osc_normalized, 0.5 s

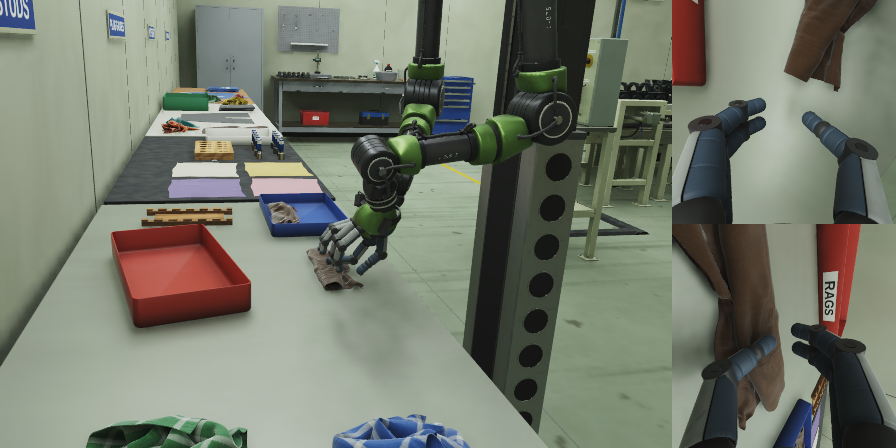R 362 2 862, 84 -1 -54, 54 -1 84, 16, tips 0 -17 145, 12 16 147, -12 16 147. L 352 172 897, 38 -18 -91, -91 -24 -33, 40, tips 0 29 146, 12 -28 147, -12 -28 147. Base. Camera 637 1257 1316, -22 -93 -29, -98 21 4

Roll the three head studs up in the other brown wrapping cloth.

[-0.011, 0.000, -0.001, 0.000, 0.000, 0.000, 0.65, 0.000, 0.000, 0.000, 0.000, 0.000, 0.000, 0.000, 0.000, 0.000, 0.000, 0.000, 0.000, 0.000, 0.000, 0.000, 0.37, 0.000, 0.000, 0.000, 0.000, 0.000, 0.000, 0.000, 0.000, 0.000, 0.000, 0.000, 0.000]
